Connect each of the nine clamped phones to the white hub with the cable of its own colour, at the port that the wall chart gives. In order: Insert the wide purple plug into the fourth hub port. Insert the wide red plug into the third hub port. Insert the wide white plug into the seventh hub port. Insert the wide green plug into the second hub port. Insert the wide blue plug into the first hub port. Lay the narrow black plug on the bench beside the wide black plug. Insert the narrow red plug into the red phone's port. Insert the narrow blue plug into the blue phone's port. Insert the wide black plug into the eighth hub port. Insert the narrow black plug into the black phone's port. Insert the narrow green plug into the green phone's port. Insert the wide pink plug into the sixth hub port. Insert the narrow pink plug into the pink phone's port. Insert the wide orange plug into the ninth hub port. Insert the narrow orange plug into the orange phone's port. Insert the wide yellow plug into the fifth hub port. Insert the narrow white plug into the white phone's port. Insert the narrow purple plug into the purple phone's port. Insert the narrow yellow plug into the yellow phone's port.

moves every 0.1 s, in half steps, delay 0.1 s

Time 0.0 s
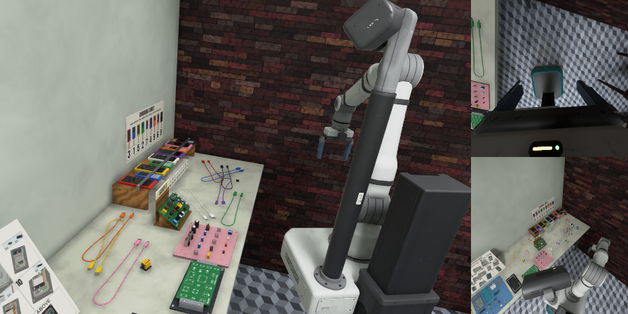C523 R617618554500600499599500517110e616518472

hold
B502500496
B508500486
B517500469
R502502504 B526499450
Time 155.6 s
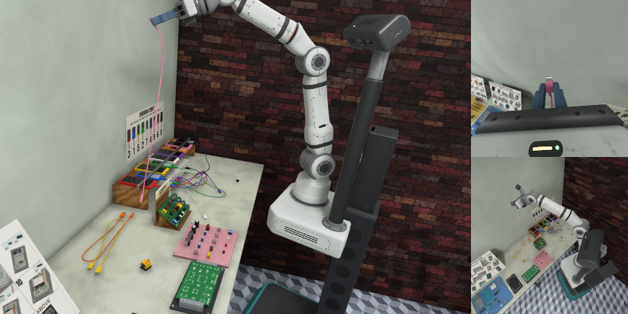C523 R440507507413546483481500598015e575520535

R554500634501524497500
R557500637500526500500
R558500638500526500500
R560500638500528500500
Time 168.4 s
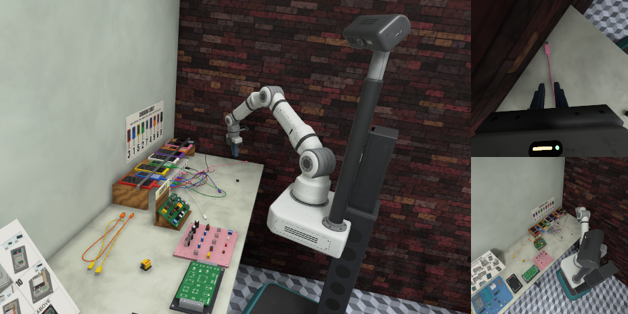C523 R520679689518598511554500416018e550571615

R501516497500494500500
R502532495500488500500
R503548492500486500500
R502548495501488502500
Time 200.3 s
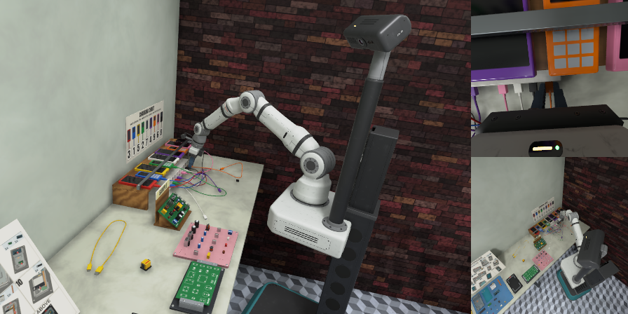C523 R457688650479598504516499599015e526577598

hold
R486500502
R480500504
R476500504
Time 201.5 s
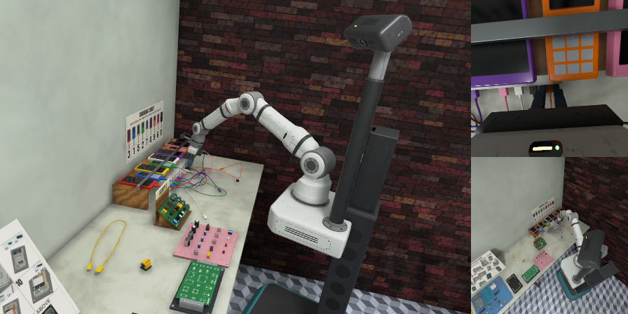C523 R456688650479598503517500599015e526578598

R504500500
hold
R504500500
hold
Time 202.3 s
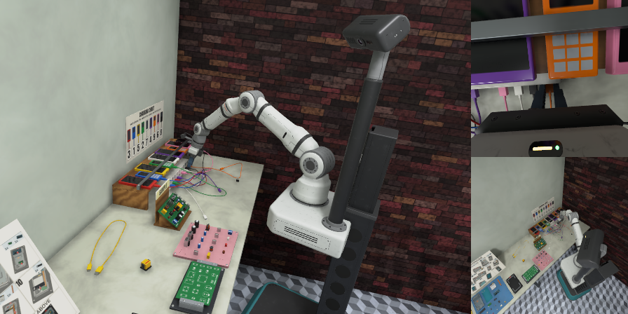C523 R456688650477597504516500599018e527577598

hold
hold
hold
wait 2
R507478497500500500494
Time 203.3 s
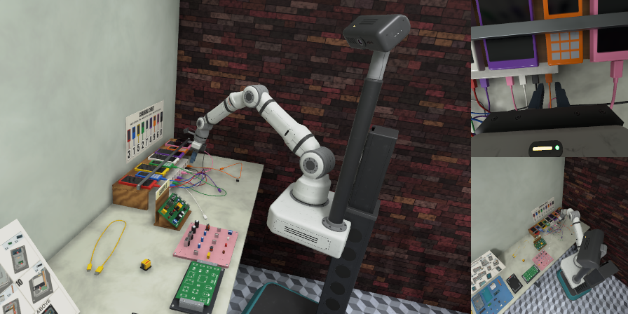C523 R462675649477597504516500599022e532565596

R584396489499470498500
R606422488498444496500
R619450489500424494500
R625476487501410493500
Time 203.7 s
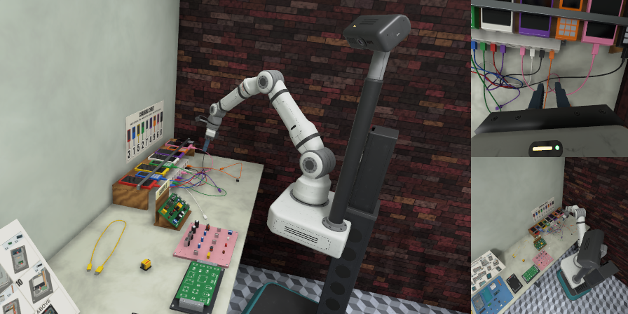C523 R482658647479598497482499598022e546549592

R625488489503406492500
R625496489503404492500
R624498492503404492500
R625502493504404494500
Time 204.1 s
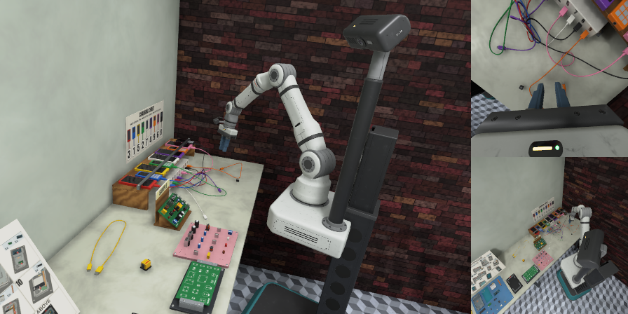C523 R506656644488599488426499568022e557542592

R623508494505406496500
R611524495505416496500
R589540495505430496500
R553548497503458497500
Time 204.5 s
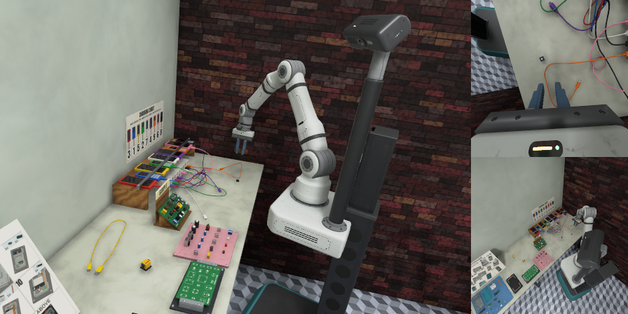C523 R528661643497599487401499516022e564539592

R523546499502482499500
R506528500500496500500
hold
R500500500
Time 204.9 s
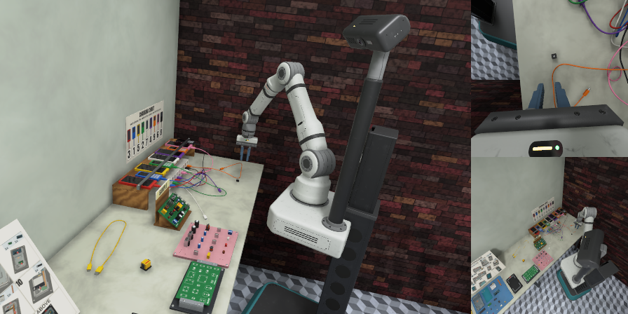C523 R531667643499599487400500508022e564541595

R500500500
hold
R492502506500506500500
R476504516499514498500
R455510532499528498500
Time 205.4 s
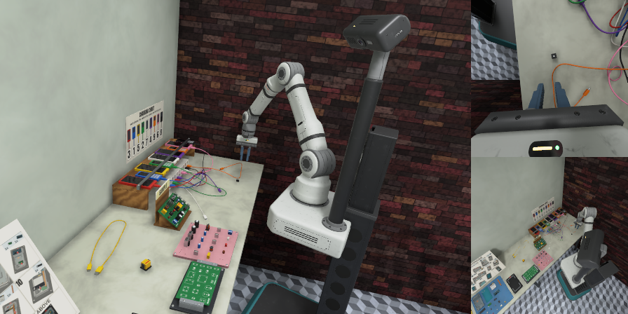C523 R530667643498599487401500511022e562542596

R436514544500542500500
R420518553500552500500
R411520561500560500500
R411528561500558500500
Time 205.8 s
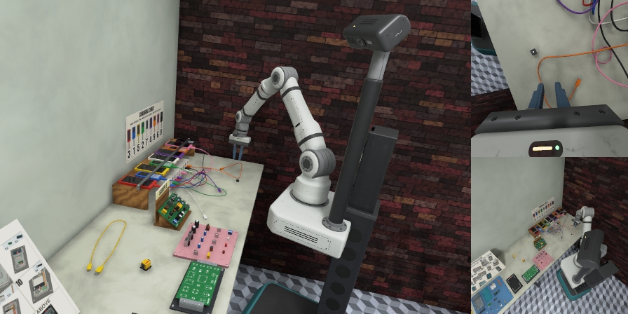C523 R517670653496599488408501539022e555552602

R423534554501550502500
R448536537501536502500
R474536520501520502500
R490528508501508502500
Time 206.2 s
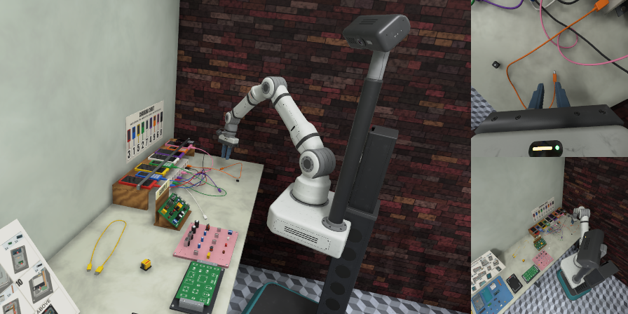C523 R503677662492599490425501566022e549562608

R496514502
hold
hold
hold
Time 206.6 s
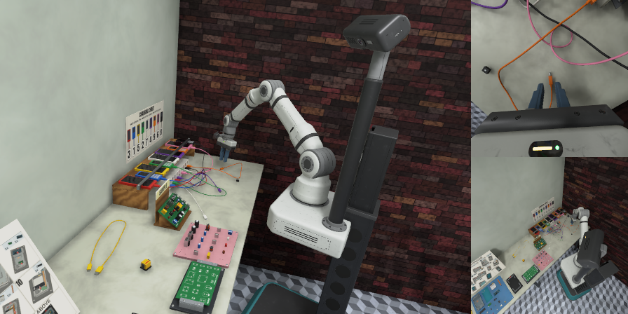C523 R502679663492599490426500567022e548563608

R501516502
R502532504502498499500
R502546504
R499548503
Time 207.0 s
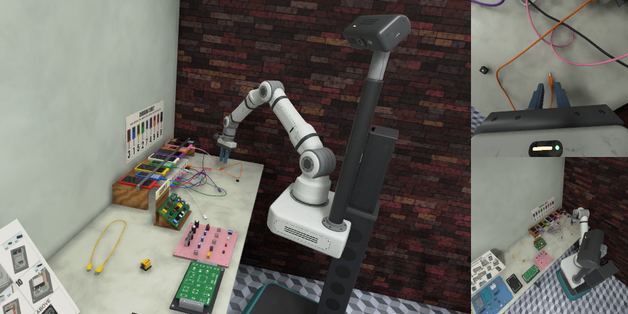C523 R502683663492599491425500567022e547566610

R500542500
R500530500
R500518500
R500512500
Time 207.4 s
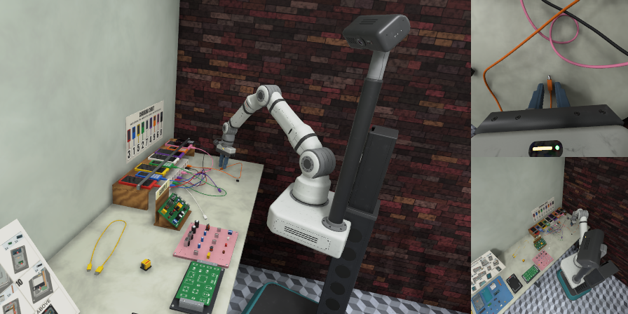C523 R502691664492599491425500567022e546571612

R500510500
R502508499
R502506499
R500504500
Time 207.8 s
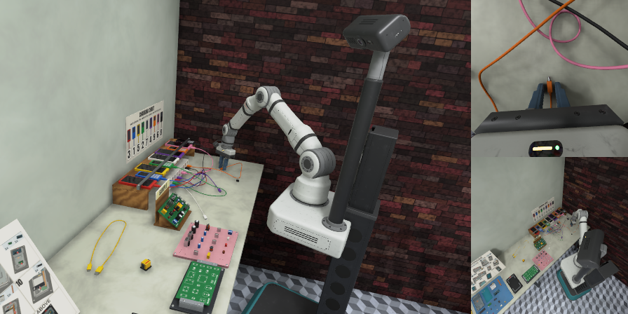C523 R502693664492599491425500567022e545572612

hold
hold
R500504500500500500478
hold
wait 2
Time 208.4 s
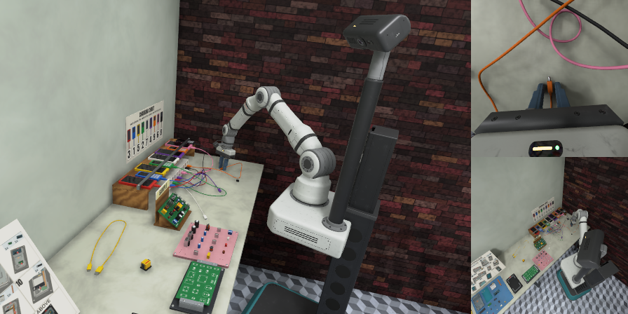C523 R503693663492599491425500567013e545572612

hold
hold
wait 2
R498482501
R497460503501502502500
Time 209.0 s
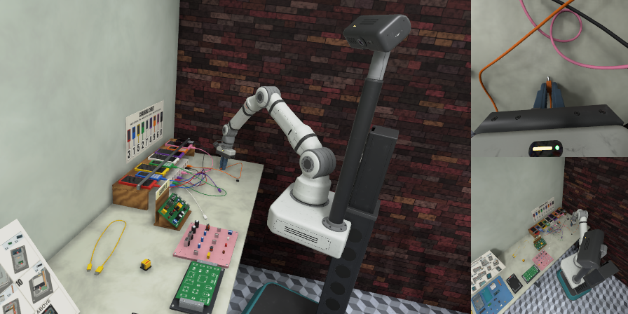C523 R503693663492599491425500567009e545571612

R496428512501508502500
R497410523498516501500
R493392540498526501500
R488384550500534500500
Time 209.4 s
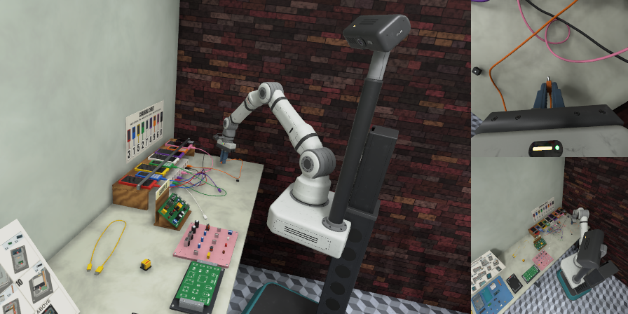C523 R502678667491599491431500572009e549564609

R485378552500538500500
R483378548500538500500
R478376540498536501500
R474374530499534503500
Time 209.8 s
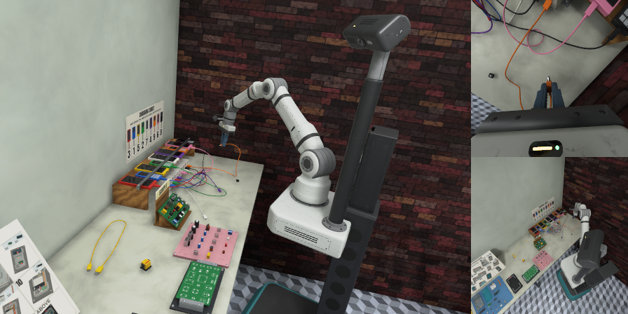C523 R499654677489599494451500587009e551560608

R466374518501534502500
R460382508500536500500
R442426481500540500500
R429482454498544501500
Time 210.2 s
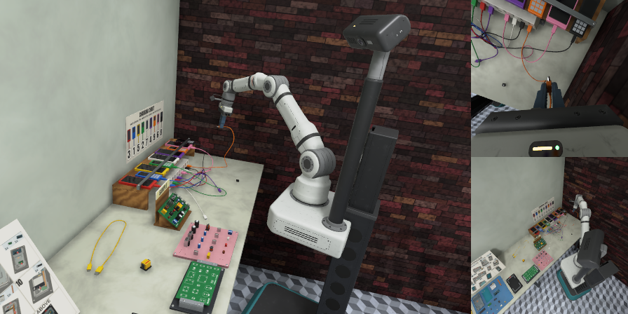C523 R492630680487599497475499597009e550558605

R426542436498540501500
R435576432501532502500
R443598431501526502500
R444598432501522502500
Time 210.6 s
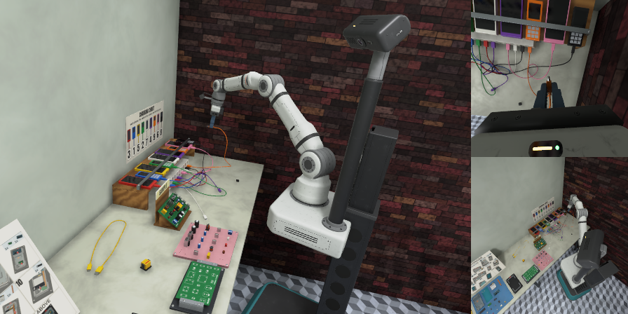C523 R478639668486599501500499600009e543557599

R440600440500520500500
R441600453498518501500
R444592469498514501500
R450578484501508502500
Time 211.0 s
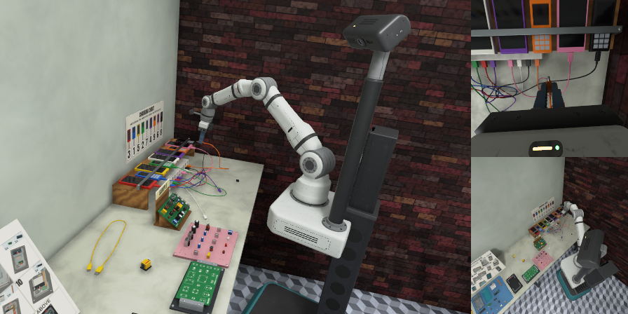C523 R466659657486599502514500599009e534564597

R461558495
R472540501
R486520502
hold
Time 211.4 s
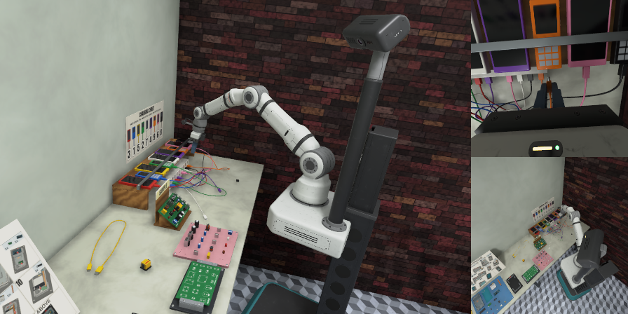C523 R459670656486599503516499599009e529572598

hold
hold
hold
hold
R498496505498502501500
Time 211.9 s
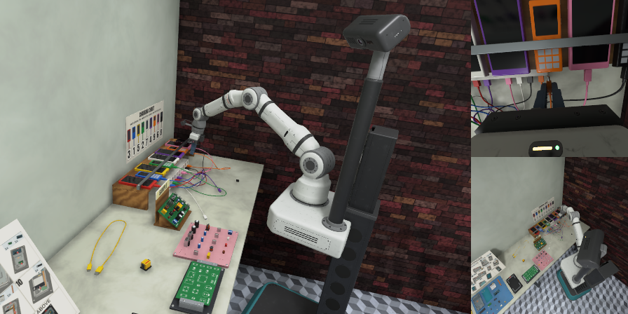C523 R458670656486599503516499599009e529572598

R495494509
R490496508
R488498503
R487500501
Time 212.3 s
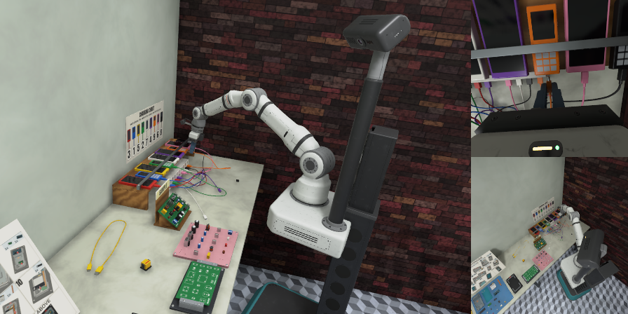C523 R457670657486599502517500599009e528574599

R486498502
R482498503500500500500
R478498505
R476498506
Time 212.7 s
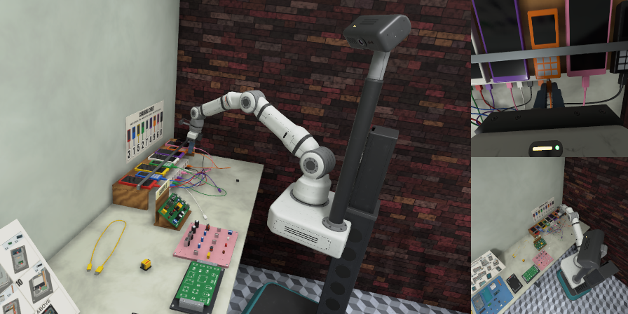C523 R455670657487599502517501599009e527578599

R474498504
hold
hold
R493498503
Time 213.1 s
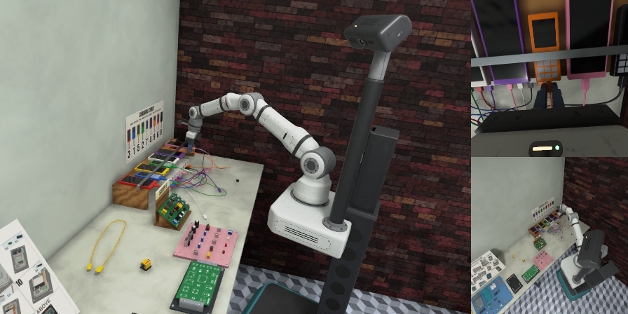C523 R454670658488599501517501599009e526579599

R503498501
R504498500
hold
hold
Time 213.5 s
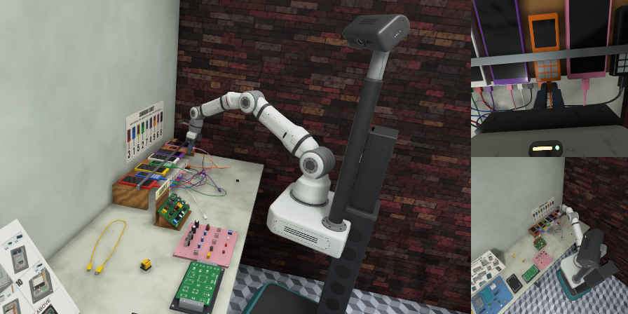C523 R454670658486599502517500599009e527577599

R502498499
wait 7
R502498499500500500519
hold
hold
hold
R500500500
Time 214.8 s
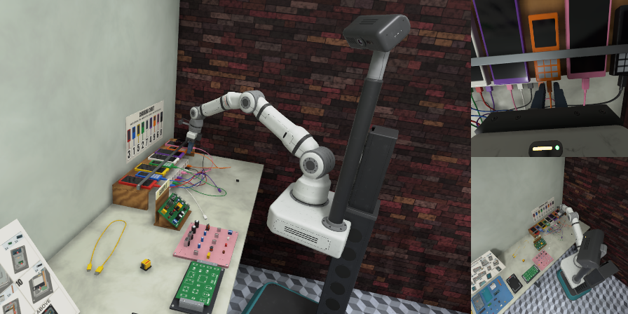C523 R454670657486599502517500599025e527577599

hold
hold
hold
R506476498
R510452492500498500500
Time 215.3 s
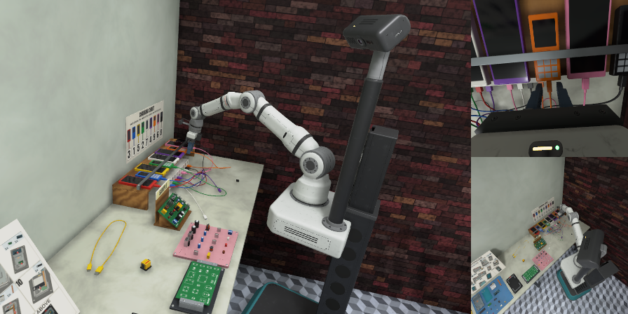C523 R454669657486599502517500599028e527576599

R507432465501492502500
R500430433501486502500
R487444397499480503500
R478460375500474504500
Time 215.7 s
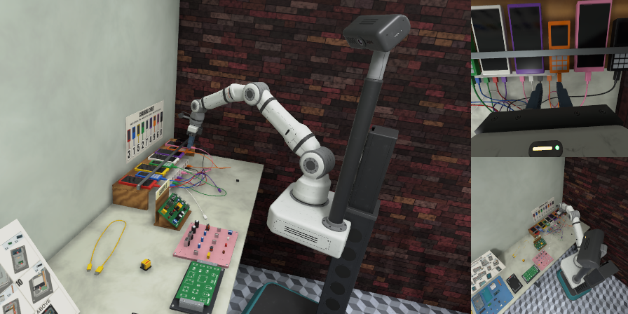C523 R454656646484599501508500600028e530562591

R473476362500470504500
R472480360500470504500
R472484360498470505500
R472486360498470505500
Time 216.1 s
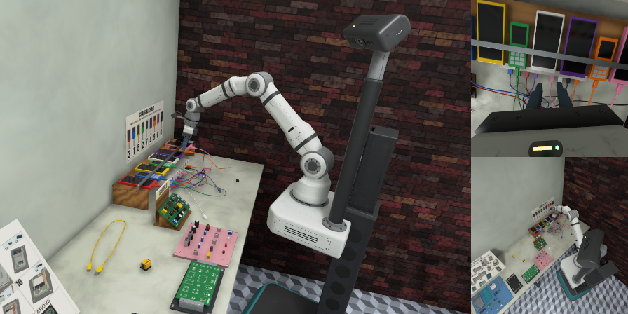C523 R449652618481598498488500599028e531552577

R472488360498470505500
R474490359498470505500
R474494359496470506500
R473496357496470506500
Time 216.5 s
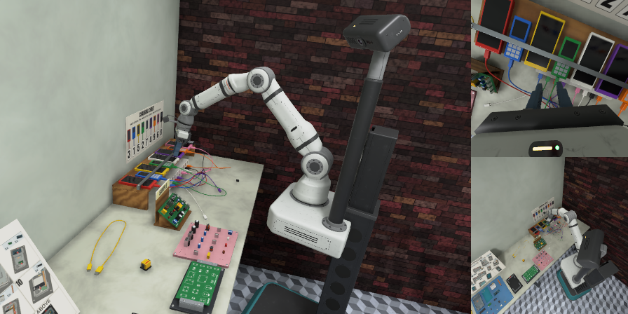C523 R443650590478597492468500595028e530546565

R471498358496470506500
R473500357498470505500
R474502359498470505500
R474504359496470506500
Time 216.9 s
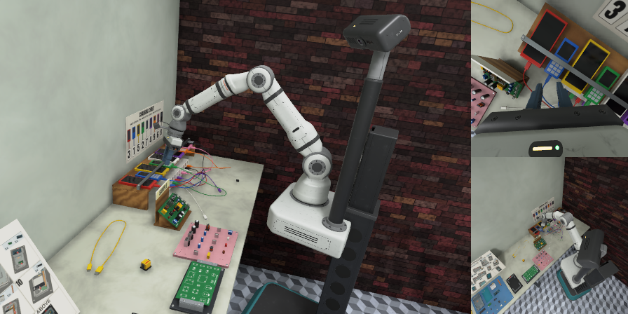C523 R437650561477596486449500586028e528545553

R473506357495470504500
R473508357495470504500
R473512357495470504500
R474512359493470505500
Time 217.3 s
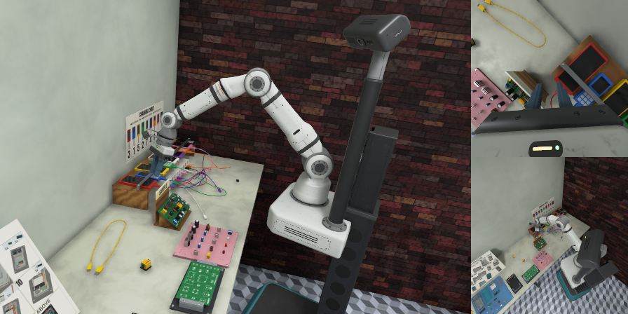C523 R432652533477595479432500573028e524548542

R476516360493470505500
R476516360495470504500
R476520360495472504500
R474522359495472504500
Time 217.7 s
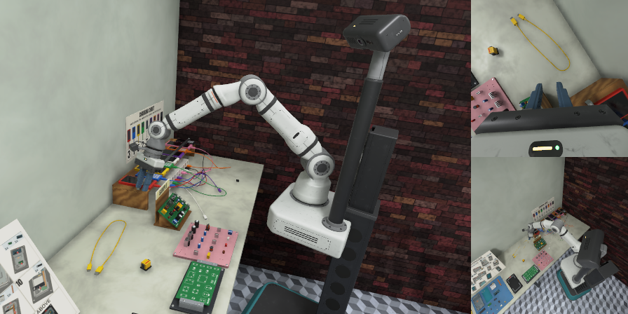C523 R427655505480594472418500558028e519555530

R475524361493470503500
R476526360493470503500
R477528362493470503500
R477530362494472502500
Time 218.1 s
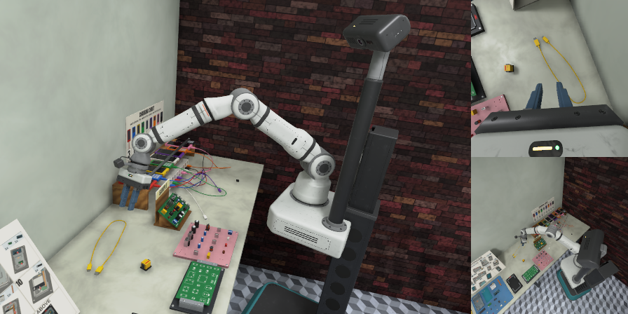C523 R421660477485592464408501540028e512567518

R476534365494472502500
R478540368494472502500
R482552390494476502500
R487560417494484502500
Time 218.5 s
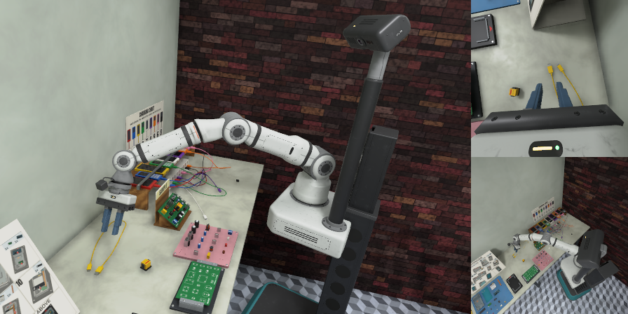C523 R417668451492591459402501522028e506590505

R492558456496492502500
R495546483
R497526497498498501500
R500510500
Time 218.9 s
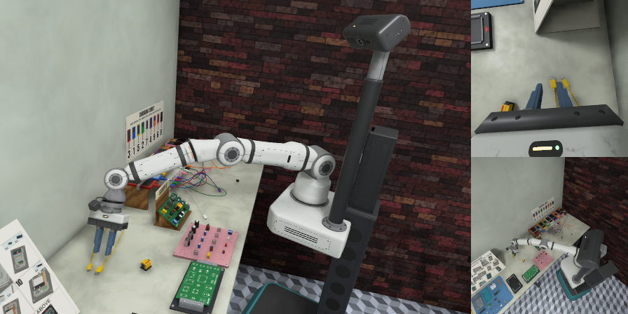C523 R416678445493590458402501518028e504602502

hold
hold
hold
R494516500500506500497
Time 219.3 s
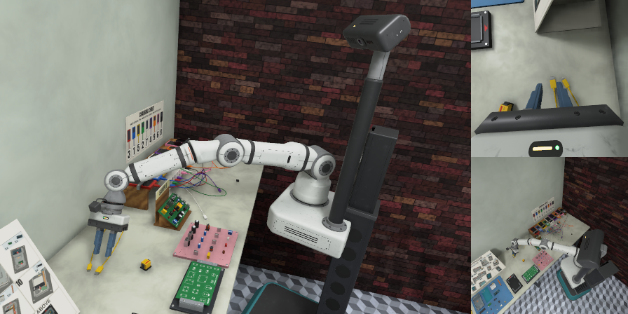C523 R416678445493590457402500517028e504602503

R491532499500510500500
R490550498500512500500
R492550497501510502500
R496542500
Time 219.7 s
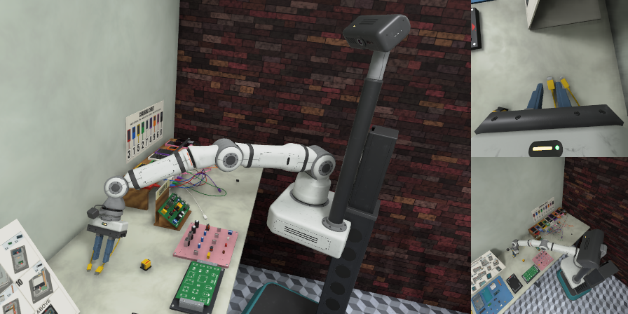C523 R414686445490590458403500524025e504608502

R498530501
R498520501500500500500
R500514500
R500508500
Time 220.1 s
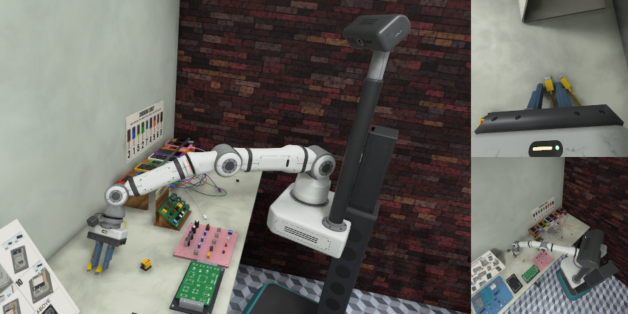C523 R414691445489590459403500525025e503612502

R500506500
R500506500
R500506500
hold
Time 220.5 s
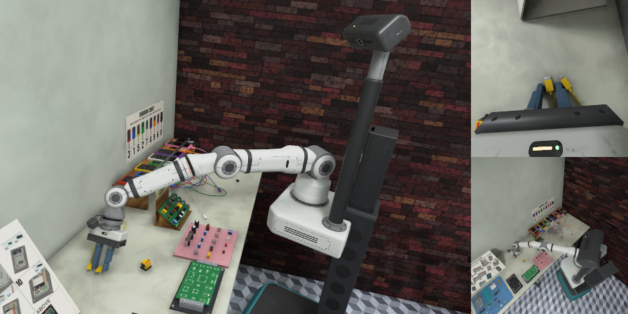C523 R414692445489590458403500525025e503613502

hold
R500502500500500500475
hold
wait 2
R500502500
